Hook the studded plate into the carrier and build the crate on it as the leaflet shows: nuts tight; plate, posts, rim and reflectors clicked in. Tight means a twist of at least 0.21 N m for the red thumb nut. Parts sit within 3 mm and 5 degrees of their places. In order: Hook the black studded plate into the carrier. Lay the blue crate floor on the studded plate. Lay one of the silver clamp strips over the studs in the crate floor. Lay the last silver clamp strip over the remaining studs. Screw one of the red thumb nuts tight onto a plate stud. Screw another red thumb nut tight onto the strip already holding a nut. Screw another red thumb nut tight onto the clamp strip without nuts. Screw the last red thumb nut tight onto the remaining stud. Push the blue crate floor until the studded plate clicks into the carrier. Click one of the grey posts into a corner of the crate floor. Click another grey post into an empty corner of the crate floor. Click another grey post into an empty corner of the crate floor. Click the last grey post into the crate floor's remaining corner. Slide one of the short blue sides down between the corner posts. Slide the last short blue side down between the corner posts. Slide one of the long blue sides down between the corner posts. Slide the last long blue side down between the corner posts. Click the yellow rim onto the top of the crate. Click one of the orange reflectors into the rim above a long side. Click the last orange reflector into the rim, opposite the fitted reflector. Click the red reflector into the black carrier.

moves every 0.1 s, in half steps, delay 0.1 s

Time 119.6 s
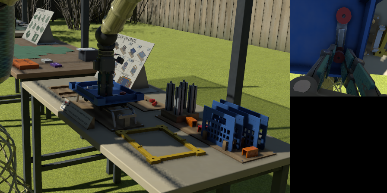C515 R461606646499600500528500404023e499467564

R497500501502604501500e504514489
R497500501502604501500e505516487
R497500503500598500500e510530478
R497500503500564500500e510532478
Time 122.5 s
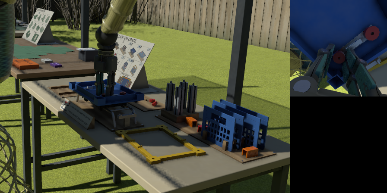C515 R461606646498600501595502469030e498463568

R498498499501402498500e496494505
R498500499500400500500e497494508
R500500500500400500500e497492509
R499500502500402500500e497492509
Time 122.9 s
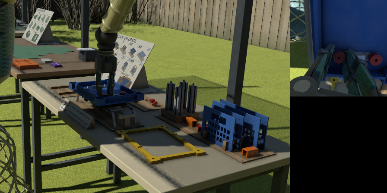C515 R461606646498600500591501542031e497461569

R499498502500402500500e495492507
R500498500500400500500e495492507
R500500500500400500500e497492508
R500500500500402500500e497494508
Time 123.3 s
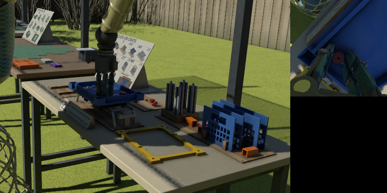C515 R461605646498600500537500593030e496459571

R500500500500400500500
R500498500500400500500e495494507
R499498502500402500500
R498500499500402500500e499496504
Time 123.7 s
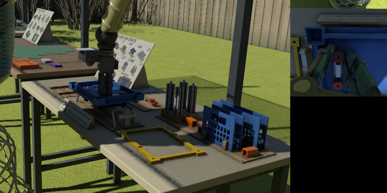C515 R461605646499600500464499593030e495457573

R500500500500400500500
R500500500500402500500e499496504
R500500500500402500500
R500500500500402500500e497496503
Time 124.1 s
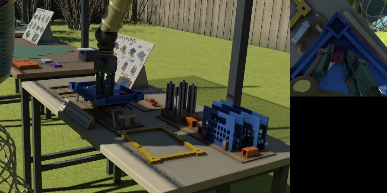C515 R461605646499600500410499544030e494456574

R500500500500400500500
R499498502500406500500e499498504
R499498502500440500500
R500500500500478500500
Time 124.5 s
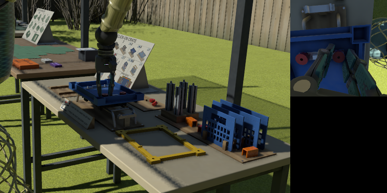C515 R461605646499600500403499475030e494455575

R500500500500496500500
hold
R497500501500506500482
R498500499500538500500
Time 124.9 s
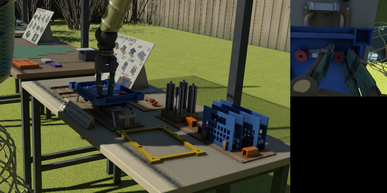C515 R461605646499600500404499471030e494455575

R500500500500576500500e502504494
R498500499500596500500
R498500499500600500500e505508493
R498498499500598500500
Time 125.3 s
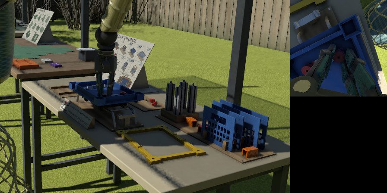C515 R461606646499600500404499527025e494455575

R498498499500598500500e503506492
R498498499500600500500
R497498501500600500500e503506491
R497498501500598500500
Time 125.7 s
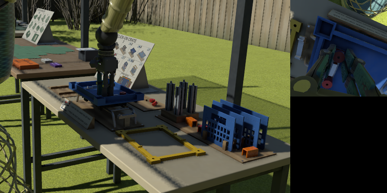C515 R461606646499600500449499586025e495456574

R496498501500598500500e505508491
R496498501500598500500
R496498501500600500500e505508493
R496498501500600500500
